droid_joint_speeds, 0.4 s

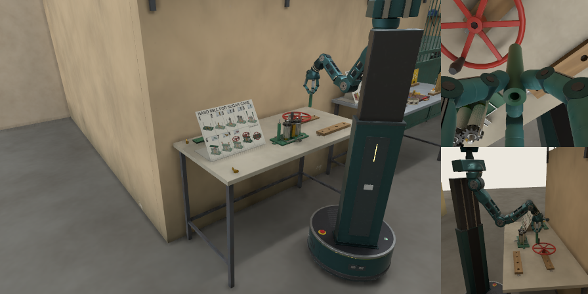R joints -36 25 102 18 -90 158, 438 300 249, -1 0 -100, -44 -90 0, 14, tips 0 -15 151, 13 8 151, -14 8 152. Torso joints 813. Base. Camera -1750 505 797, 89 19 -41, 19 -98 -3

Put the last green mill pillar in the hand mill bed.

[-0.44, -0.14, 0.52, 0.09, -0.37, 0.06, 1.00, 0.000, 0.000, 0.000, 0.000, 0.000, 0.000, 0.000, 0.000, 0.000, 0.000, 0.000, 0.000, 0.000]
